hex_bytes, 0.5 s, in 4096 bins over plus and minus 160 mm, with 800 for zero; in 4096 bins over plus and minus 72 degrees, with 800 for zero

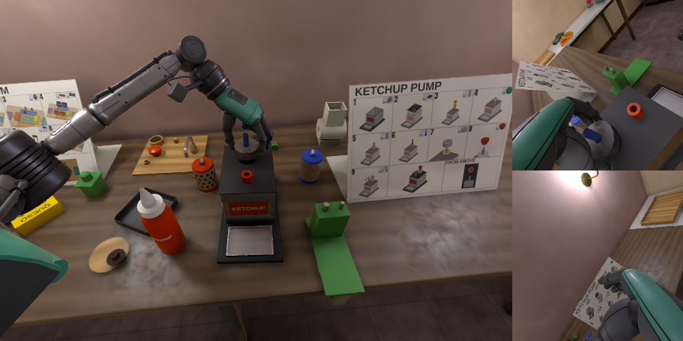R 386 -65 163, -59 37 72, 81 26 53, 96, tips 15 -12 123, 21 106 124, 4 106 125, -13 107 122, -28 104 102. L -36 346 432, 0 100 -1, -97 0 24, 51, tips 15 -14 124, 24 -80 125, 6 -80 125, -10 -40 59, -21 -40 54. Base. Head 22 39. Camera 519, -3 70 71, 100 4 0

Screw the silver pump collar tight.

8008008008008008000008008008008008008008008008008008008008008008008048067FA8017FDBADA088048238068067F48078057F48067F57EE7ED7F87F47E2800800800800800
